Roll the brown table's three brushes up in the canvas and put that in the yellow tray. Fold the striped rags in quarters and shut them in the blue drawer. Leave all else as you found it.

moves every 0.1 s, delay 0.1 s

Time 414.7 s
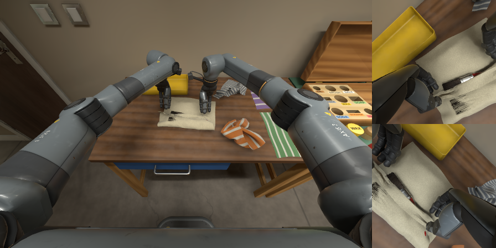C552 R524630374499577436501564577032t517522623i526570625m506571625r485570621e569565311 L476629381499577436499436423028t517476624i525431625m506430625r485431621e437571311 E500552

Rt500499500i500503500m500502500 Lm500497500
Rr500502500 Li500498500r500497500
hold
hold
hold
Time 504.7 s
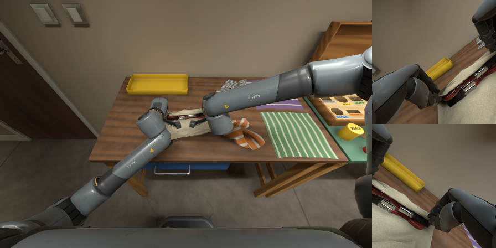C552 R526625368500591541501459591000t515540623i524549624m506545624r487548621e589533304 L477625366500591541499541409000t516464624i524450625m506451625r487452621e418616260 E500552

Rt504523489i499486493m500497497r500502500 Lt504472488i499515493m500506496r500498501
Rt503509496i500499498m500505499r499507500 Lt503487495i500502498m500496499r499492501
Rt502491500i501513501m500516501r498520502 L500499500t501504499i501488501m500487501r499485501
Rt501484501i501516501m500518502r499515500 Lt501511500i502483500m500483501r498483500
Rt501483502i502516500m500512501r499508499 Lt501515501i502483500m500487500
Rt500491501m500509501r500505499 Lt500509500i501491499r499493499
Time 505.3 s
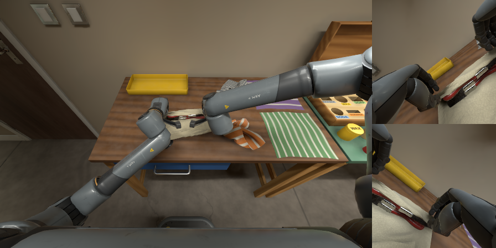C552 R526625368500591541501459591020t517527623i525564625m506563625r486564621e589533304 L477624366500591541499541409021t517472624i525434625m506434625r486435621e418616260 E500552

Rt500498500i500504500m500505500 Lt500503500r500497500
hold
Li500501500
hold
hold
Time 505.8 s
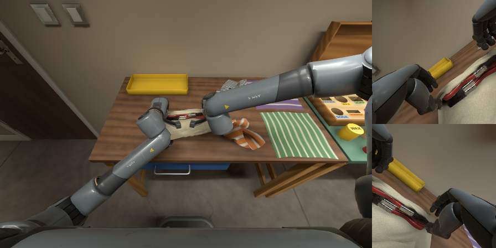C552 R526625368500591541501459591026t517525623i525568625m506568625r486568621e589533304 L477624366500591541499541409027t517475624i525432624m506432625r485431621e418616260 E500552

hold
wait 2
R500498500499500500500 L500498499499500500500
R501496499498500500500 L500496499498500500500
R501494499497500500500 L499493499497500500500
R500493498497500500500 L499492498497500500500
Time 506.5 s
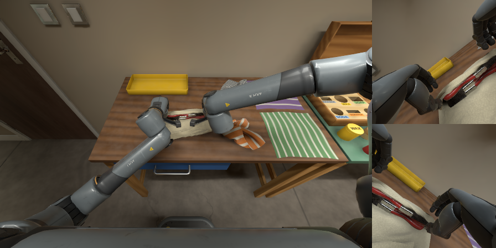C552 R526623367500592538501462592026t517525623i525568625m506568625r486568621e590531304 L477623365500592539499539408026t517475624i525432624m506432625r485431621e418615261 E500552

R500493498497500500500 L499491497496500500500
R501492497496500500500 L498491497495500500500
R503490496493500500500 L496490495492500500500
R505490494490500499500 L494490492488500500500
R506489491487500499500 L490488488487500500500
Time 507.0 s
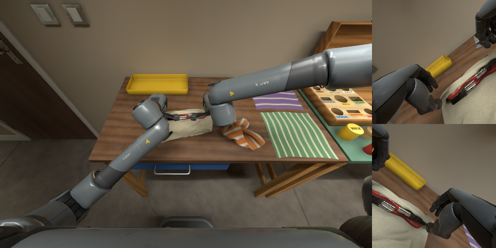C552 R527619365501596528501472596026t517525623i525568625m506568625r486568621e592526301 L475618362500597526499526403026t517475624i525432624m506432625r486432621e418614266 E500552

R508488488486500500500 L486488484487500500500
R509486485486500500500 L483488480487500500500
R510486482486500500500 L482487479487500501500e493495504
R509489484489500500500 L485490482490500501500
R506492489492500500500 L489493488493500500500
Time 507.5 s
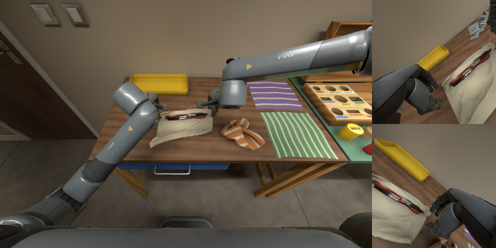C552 R531612356500600504501496600026t517525623i525568625m506568625r486568621e598519294 L466612352500600504499504400026t517475624i525432624m506432625r486432621e416612268 E500552

R503496494 L494497494
hold
L499500500
hold
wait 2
R495505501503500500500t500505500i499494500m500495500r500495500 L499501499t500506500i501494500m500494500r499494500
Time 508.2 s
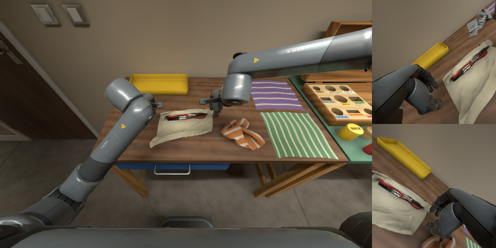C552 R532611354500600500501500600026t517525623i525568625m506568625r486568621e599518292 L464611350500600501499501400026t517475624i525432624m506432625r486432621e416612267 E500552

R488510501507500500500 L496503497t500511500i501488500m500489500r499490500
R482515501511500500500t500505500i499494500m500495500r500495500 L494504496t500515500i501485500m500485500r499489500
R479518501514500500500t501500500i500498500m500499500r500497500 L492505495r499490500
R481518500516500500500t500505499i500496499m500498499 L492506494t500506500
R483517499515500501500t500501500i500499500m500499500e481517518 L492506494
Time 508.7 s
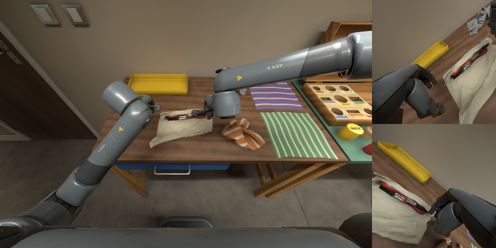C552 R525618356501598518501482598016t517530623i525562625m506563625r486562621e591524301 L462613348500600501499501400056t517489624i527417624m506417625r484418621e414613263 E500552

R487515499512500501500t500502500i500498500m500499500 L493505494
R490514499508500501500t501506499i500496499m500498500 L493506494
R492513499506500500500t500501500i500501500m500499500 L492506494
R494513499506500500500 L492506494
R495512498505500500500t499497501 L493505495
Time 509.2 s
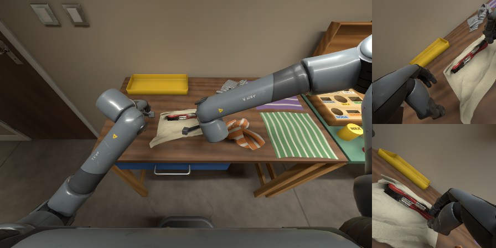C552 R518626356500593536501464593009t517535623i525559624m506560624r486562621e584532307 L457616345500600501499501400058t517491624i527416624m506416625r484416621e411613257 E500552

R496510498504500500500 L493505495
R498508499504500500500 L494504495
R499505499503500500500 L496503497
L498501499
hold
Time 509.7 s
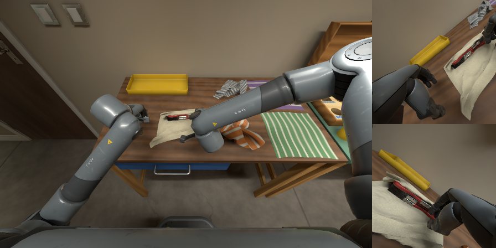C552 R517630356500591542501458591012t517532624i525561625m506561624r486562621e581537309 L455619343500600501499501400058t517491624i527416624m506416625r484416621e409613253 E500552

hold
R500504501
R500508502
R500510502
R500509502e493503503
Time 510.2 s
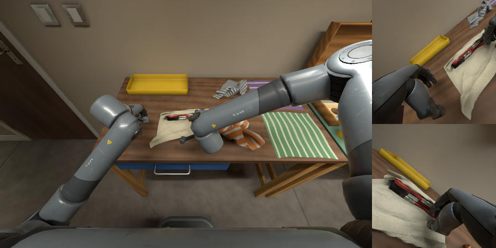C552 R517633357501591542501458591012t517532624i525561625m506561624r486562621e581539310 L454619343500600501499501400058t517491624i527416624m506416625r484416621e409613253 E500552

R501507498e494500502
R501504496e496498501
R501502494e496497501
R500500494e496497501
R501501493e496498501
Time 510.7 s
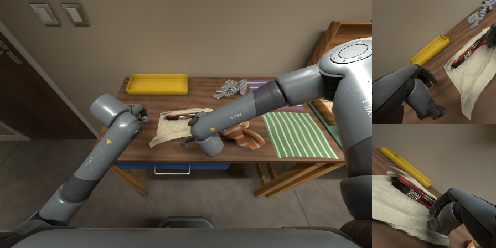C552 R517635355500591542501458591012t517532624i525561625m506561624r486562621e578538310 L454618343500600501499501400058t517491624i527416624m506416625r484416621e409613253 E500552

R501501493
R501500494
R500500494
R500500495e496498501
R500500496
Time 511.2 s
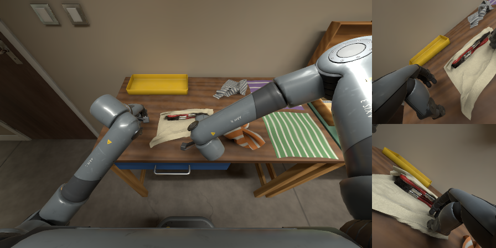C552 R518636351501591542501458591012t517532624i525561625m506561624r486562621e577537311 L454619343500600501499501400058t517491624i527416624m506416625r484416621e409613253 E500552

hold
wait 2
R500501500
R500502500
R500502497e496498501
R501501494
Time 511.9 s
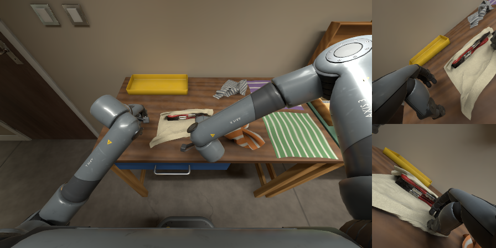C552 R518636351501591542501458591012t517533624i525561625m506561624r486562621e576537311 L454619343500600501499501400058t517491624i527416624m506416625r484416621e409614253 E500552

R501501491
R501501490t500499500
R501501490e496498501
R501501491e495497501
R501501491e496498501
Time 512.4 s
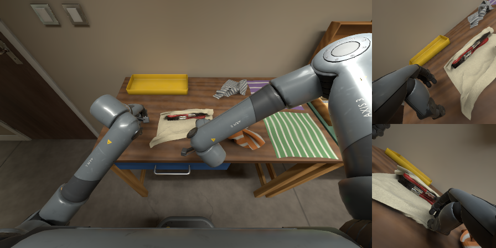C552 R518636346500591542501458591011t517534623i525561625m506561624r486562621e574536311 L454619343500600501499501400058t517491624i527416624m506416625r484416621e409614253 E500552

R501501492t500497501e496497501
Re497499501
R500500498t500496501
hold
Rt499495501
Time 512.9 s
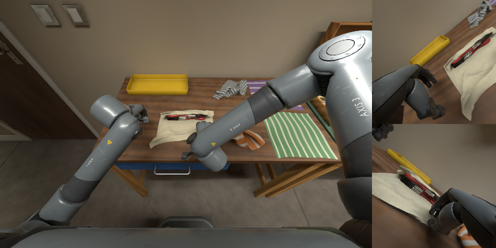C552 R518637343501591542501458591010t517534623i525561625m506561624r486562621e573536312 L454619343500600501499501400058t517491624i527416624m506416625r484416621e409614253 E500552

hold
hold
Rt499494501
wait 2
R500498500
R500494500
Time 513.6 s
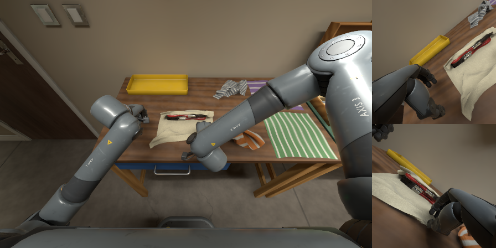C552 R518636343501591542501458591013t517532624i525561625m506561624r486562621e573536311 L454619343500600501499501400058t517491624i527416624m506416625r484416621e409613253 E500552

R498492500t500496501
R495492500t500501500
R487494498t501503500
R478497497
R474499497t500502499
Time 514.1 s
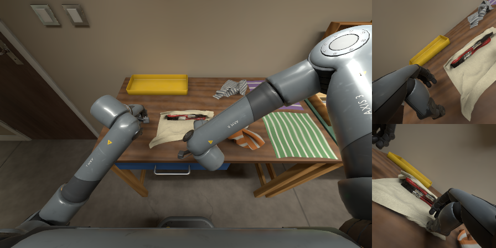C552 R513633343501591542501458591013t517531624i525561625m506561624r486562621e570535312 L454619343500600501499501400058t517491624i527416624m506416625r484416621e409613253 E500552

R472499497
R472500497
R474502497
R482504499
R490505499e487501501
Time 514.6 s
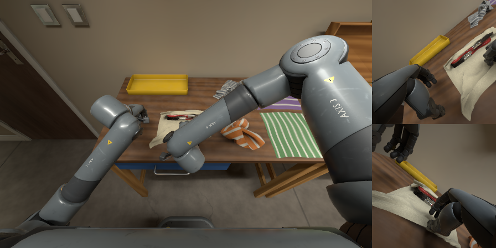C552 R499634341501591542501458591013t517532623i525561625m506561624r486562621e560539314 L455619343500600501499501400058t517491624i527416624m506416625r484416621e409613253 E500552

R496506499e486497500
R499506500e490498500
R500506500e494501500
R500505500
R501503500
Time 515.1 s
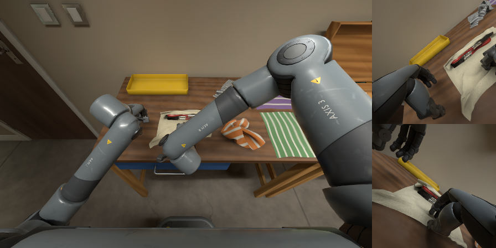C552 R498636341501591542501458591011t516533623i525561625m506561624r486562621e555538314 L454618343500600501499501400058t517491624i527416624m506416625r484416621e409613253 E500552

L500500500
Rt500499501
Rt500498501
hold
R501501498t500497501
R501501495t500496502
R502501492
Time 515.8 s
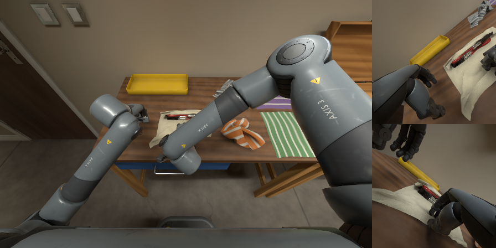C552 R498636341501591542501458591010t517535623i525561625m506561624r486562621e555538314 L454618343500600501499501400058t517491624i527416624m506416625r484416621e409613253 E500552

R503501490t500495501
R503501489t500494501
R503501489t499493501e494496500
R503502489e489495499
R503502489t499493501e489495499
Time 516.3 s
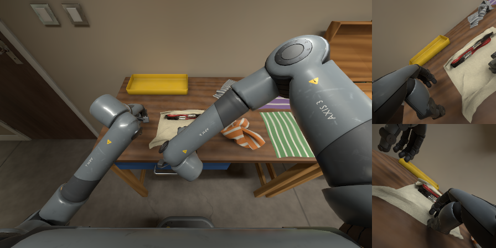C552 R499636336500591542501458591011t518534624i525561625m506561624r486562621e552538314 L454619343500600501499501400058t517491624i527416624m506416625r484416621e409614253 E500552

R503502491
R502501494
R502502496t498493501
hold
hold
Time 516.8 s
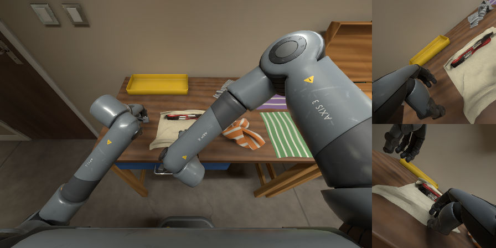C552 R500636333501590543501457590011t517533623i525561625m506561624r486562621e551537314 L454619343500600501499501400058t517491624i527416624m506416625r484416621e409613253 E500552

R501502497t498493502
R502502494t498492502
R503502491
R503502489
R503502489t499492501e496500500
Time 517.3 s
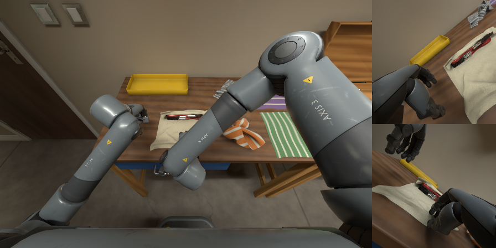C552 R501636329501590543501457590011t516533624i525561625m506561624r486562621e550537314 L454619343500600501499501400058t517491624i527416624m506416625r484416621e409613253 E500552

R503502489e491498499
R503502489t499492501e490497499
R503503489e490498499
R503502491e492498499
R503502493e497501500
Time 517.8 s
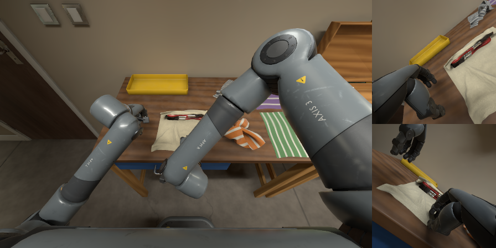C552 R502636324501590543501457590012t517533623i525561625m506561624r486562621e546535313 L454619343500600501499501400058t517491624i527416624m506416625r484416621e409613253 E500552

Rt499492502e499503500
hold
hold
Rt499491501
R501502499
R501499499
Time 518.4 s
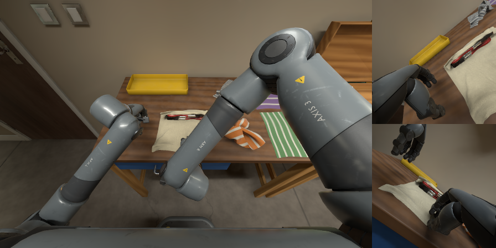C552 R503636324501590543501457590013t517532623i525561625m506561624r486562621e546535313 L454618343500600501499501400058t517491624i527416624m506416625r484416621e409613253 E500552

R501494499
R502489500
R504484503t500501500
R511483506t501506499
R517484509t501507499
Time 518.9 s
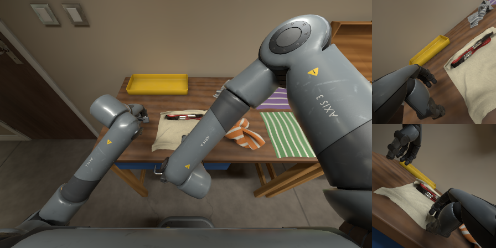C552 R505630325501591542501458591017t516527624i525561625m506561624r486562621e550529312 L454618343500600501499501400058t517491624i527416624m506416625r484416621e409613253 E500552

R520485510
R520487510
R516491508
R511495506t500501500
hold
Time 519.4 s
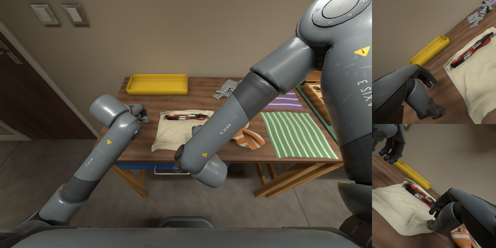C552 R514624329500591542501458591013t517532624i525561625m506561624r486562621e558520310 L454618343500600501499501400058t517491624i527416624m506416625r484416621e409613253 E500552

hold
R500500500
hold
R501501501
R502505505
R503511509
R504515511
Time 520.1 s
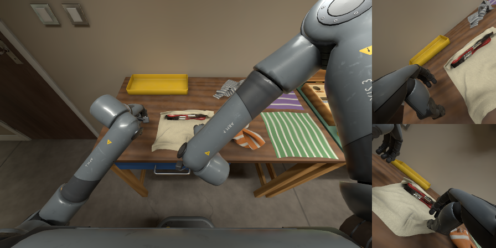C552 R515625331501591542501458591012t517532624i525561625m506561624r486562621e559521310 L454618343500600501499501400058t517491624i527416624m506416625r484416621e409613253 E500552

R504517512
R504517509
R503514506
R501509503
R501505500
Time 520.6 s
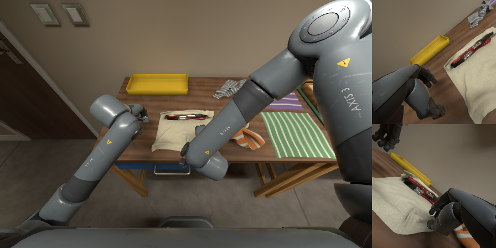C552 R517634336501591542501458591012t517532624i525561625m506561624r486562621e558527312 L454618343500600501499501400058t517491624i527416624m506416625r484416621e409613253 E500552

R501503499
R500501500
hold
hold
R500502500
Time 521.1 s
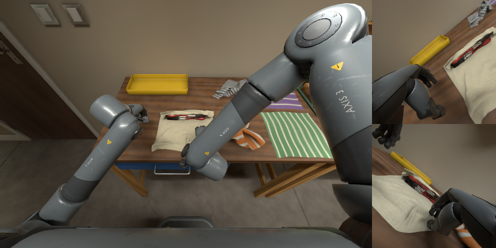C552 R517635336501591542501458591012t517532624i525561625m506561624r486562621e558528312 L454618343500600501499501400058t517491624i527416624m506416625r484416621e409613253 E500552

R500504499
R501504499
R502503499
R504502496
R506502493
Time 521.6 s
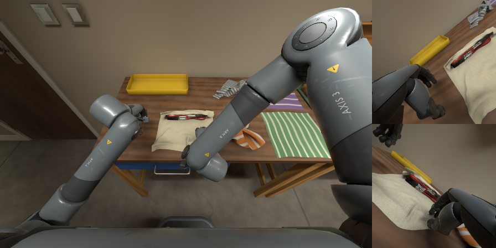C552 R518636335501591542501458591010t517535623i525561625m506561624r486562621e558529313 L454618343500600501499501400058t517491624i527416624m506416625r484416621e409613253 E500552

R507501490t499497501
R508501488t499496501
R508501488
R507501488t499495501
R506501488t499495501
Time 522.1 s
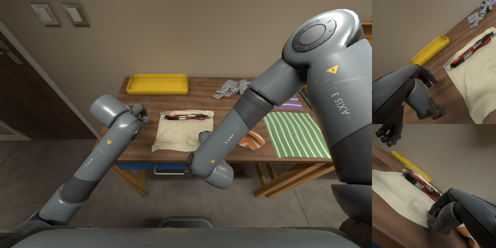C552 R521636329501591543501457590010t517535623i525561625m506561624r486562621e559530313 L454618343500600501499501400058t517491624i527416624m506416625r484416621e409613253 E500552

R505501489t499494501
R504501491
R503501493t499494501
R502502496
Rt499494501
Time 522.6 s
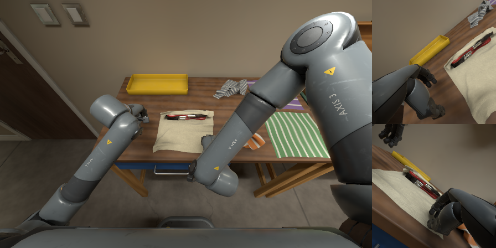C552 R523636325501590543501457590011t517534623i525561625m506561624r486562621e558530313 L454618343500600501499501400058t517491624i527416624m506416625r484416621e409613253 E500552

hold
hold
R501498500498500500500t499487501i501506500m500506500r500505500 L505503498t500499500m500501500
R501495500497500500500t499479501i501511500m500512500r499509500 L511505495
R501492502496500500500t499473499i501515500m500516500r499514500 L517508492
R501490503495500500500t500471497i502517500m500517500r498517500 L519511491
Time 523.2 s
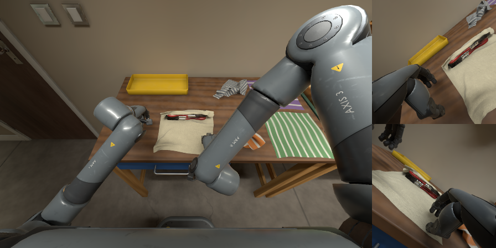C552 R523634326500592539501461592039t516517624i526571625m506572624r485571621e561526312 L459621341500600501499501400057t517490624i527416624m506416625r484416621e411614252 E500552

R501492503493500500500t500483498m500512500r499511500 L520513490
R501496504491500500500t501500500r499507500 L519515489
R502499506488500499500t501509501 L519517488
R503500507486500499500t500509501 L519519488
R503500508486500500500 L517518490
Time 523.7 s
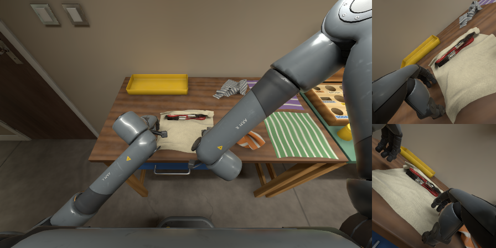C552 R524633327501598521501479598059t517508623i527583625m506584624r484583621e567516307 L469629335500600501499501400057t517490624i527416624m506416625r484416621e414617248 E500552

R502500507486500500500 L513515492
R501500506487500500500 L507511495
R501501505490500500500 L502508498
R500503503494500500500 L500505499
R500505501 L500503500
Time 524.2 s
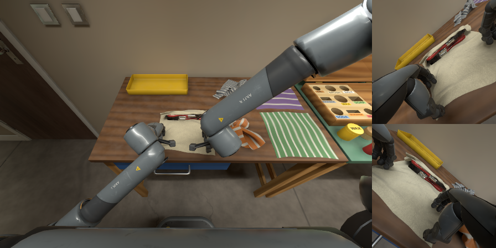C552 R524633330500600500501500600057t517510623i527583625m506584624r484583621e571511304 L473635332500600501499501400057t517490624i527416624m506416625r484416621e415618245 E500552

R500505500 L500502500
R500504500 Le497498502
R500502500
hold
hold
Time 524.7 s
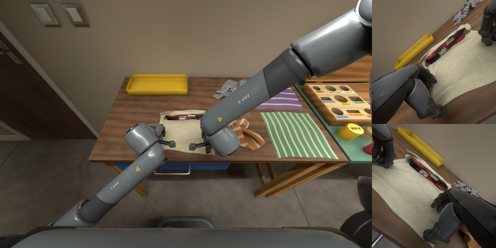C552 R524635330500600500501500600057t517510623i527583625m506584624r484583621e571512305 L473636332500600501499501400057t517490624i527416624m506416625r484416621e414617245 E500552

R500502500 L500502500
R500504500 L500504500
R500505500 L500505500
R500505500 L500505500
R500505500 L500505500
R500504500 L500505499
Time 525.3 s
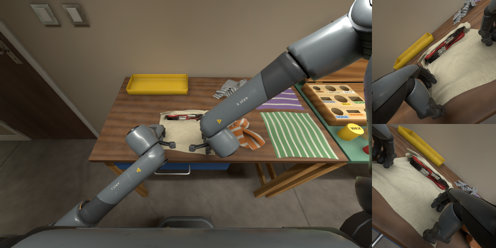C552 R524637330500600500501500600057t517510623i527583625m506584624r484583621e570515306 L473638332500600501499501400057t517490624i527416624m506417624r484416621e414617245 E500552

R500503500 L500505499
hold
Lt500501500
Rt501500501
Rt501503501i500497500m500497500r500497500 Lt500498500i500504500m500502500r500503500
Rt501505500i500495500m500495500r500495500 L500505501t500495500i499506500m500505500r500505500
R501503502
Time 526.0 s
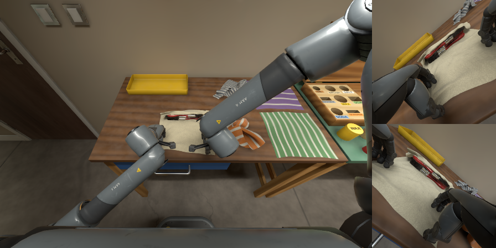C552 R524638330500600500501500600055t516511624i527582625m506582624r484582621e570515306 L473638333500600501499501400055t516489623i527418624m506417624r484418621e414617245 E500552

Ri500495500m500495500r500495500 L500505502i500505500m500505500r500505500
R501503503t500505500i500495500m500495500r500495500 L499505503i500505500m500504500r500505500
R500503503i500495500m500495500r500495500 L499505503m500504500r500505500
R500503503t500505500i500495500m500495500r500495500 L499505503t501499500i500504500m500504500r500506500
R501503503i500495500m500495500r500494500 L500505503i500504500m500504500r501506500
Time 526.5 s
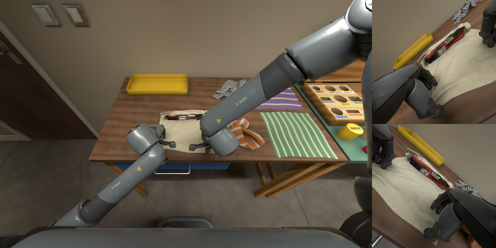C552 R524638331500600500501500600045t516514623i526576625m506574624r485574621e570515306 L473638333500600501499501400048t516489624i526425624m506424624r485426621e414617246 E500552

R501503503t501505500i499495500m500495500r501494500 L500505503i500504500m500504500r501506500
R501503503t501505500i499495500m500495500r501494500 L499505503i500504500m500504500r501506500
Rt501505500i499494500m500495500r501494500 L499505503i500504500m500504500r501506500
R501503503t500506500i499494500m500495500r501494500 Li500504500m500504500r501506500
Rt500506500i499494500m500495500r501494500 L500505502i500504500m500504500r501506500
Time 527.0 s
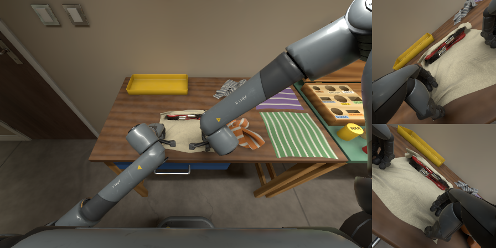C552 R524637332500600500501500600034t517518624i526569625m506566624r486564621e570515306 L473638335501600501499501400045t516492623i526430624m506430624r486435621e415617247 E500552

R501504502t500506500i499493500m500495500r501494500 L500505503m500504500r501506499
R501504502t501506500i499493499m500495500r501494500 Li500504500m500504500r501506499
R501504502t501506500i499492499m500495500r501494499 L499505502m500504500r501506500
R501504503t501507500i499493499m500495500r501494499 L499505502i500504500m500504500
Rt500507500i500495500m500495500r501494500 L499505503i500504500m500504500r500505500
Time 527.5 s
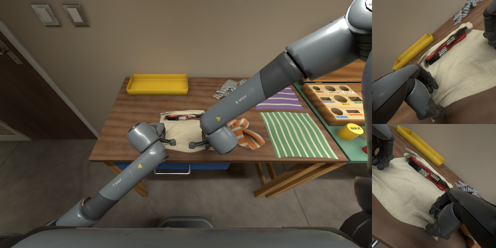C552 R524637333500600500501500600020t516523624i525559625m506559625r487555621e570515306 L473638336501600501499501400039t517491623i525435624m506436624r487445621e415617247 E500552

R501504504t500509499i500496500m500495500 Lm500504500r501506500
R501504504t501509499i500496500m500495500r500495500 L500505503t500498500i500504500m500504500r501506500
R501504504t501509499i500495500m500495500 L500505503m500504500
Rt501508500i500495500m500495500 Li500503500m500504500
Rt501507500i500495500m500496500 Li500503500m500504500
